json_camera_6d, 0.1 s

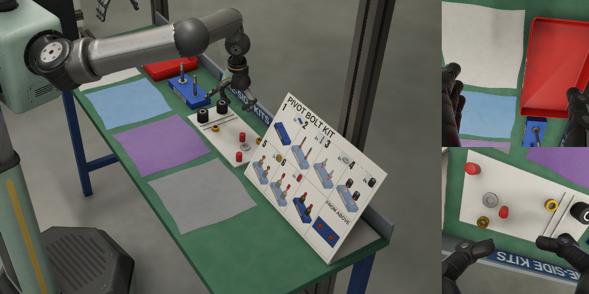R 50 -131 1845, 0 76 65, -82 -38 44, 46, tips 0 -33 129, 23 103 129, 0 31 131, -23 103 129. L -398 -529 2195, -1 77 64, 85 -33 40, 126, tips 0 76 145, 23 -74 147, 0 -74 147, -23 -74 147. Base. Camera 1224, 0 -77 -64
{"right": {"position": [0.050, -0.131, 1.845], "rotation": [-0.579, 0.529, -0.620, -0.815, -0.376, 0.440], "gripper": 0.046, "thumb": [0.000, -0.033, 0.129], "index": [0.023, 0.103, 0.129], "middle": [0.000, 0.031, 0.131], "ring": [-0.023, 0.103, 0.129]}, "left": {"position": [-0.398, -0.529, 2.195], "rotation": [-0.521, -0.546, 0.656, 0.854, -0.328, 0.405], "gripper": 0.126, "thumb": [0.000, 0.076, 0.145], "index": [0.023, -0.074, 0.147], "middle": [0.000, -0.074, 0.147], "ring": [-0.023, -0.074, 0.147]}, "base": [0.000, 0.000, 0.000]}

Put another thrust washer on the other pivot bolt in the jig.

{"right": {"position": [0.066, -0.111, 1.826], "rotation": [-0.460, 0.570, -0.681, -0.888, -0.296, 0.351], "gripper": 0.046, "thumb": [0.000, -0.034, 0.129], "index": [0.023, 0.103, 0.129], "middle": [0.000, 0.031, 0.131], "ring": [-0.023, 0.102, 0.130]}, "left": {"position": [-0.398, -0.529, 2.195], "rotation": [-0.521, -0.546, 0.656, 0.853, -0.328, 0.405], "gripper": 0.126, "thumb": [0.000, 0.076, 0.145], "index": [0.023, -0.074, 0.147], "middle": [0.000, -0.074, 0.147], "ring": [-0.023, -0.074, 0.147]}, "base": [0.000, 0.000, 0.000]}
